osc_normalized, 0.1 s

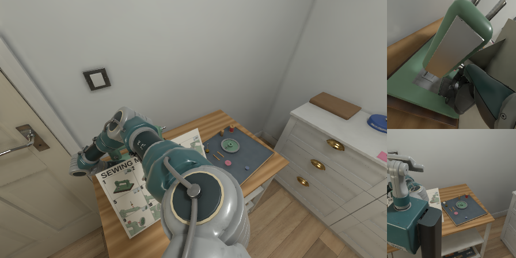R 471 -454 45, -3 -6 -100, -78 -62 6, 2, tips 18 34 106, 18 57 108, 7 45 63, -10 42 56, -22 41 51. Base. Head -80 43. Camera 68 -86 751, 12 -72 -68, -99 -17 0

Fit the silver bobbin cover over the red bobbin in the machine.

[0.011, 0.000, -0.007, 0.000, 0.000, 0.000, 1.00, 0.000, 0.000, 0.000, 0.000, 0.000, 0.000, 0.000, 0.000, 0.000, 0.000, 0.000, 0.000, 0.000, 0.000, 0.000, 0.000, 0.000, 0.000, 0.000, 0.000]
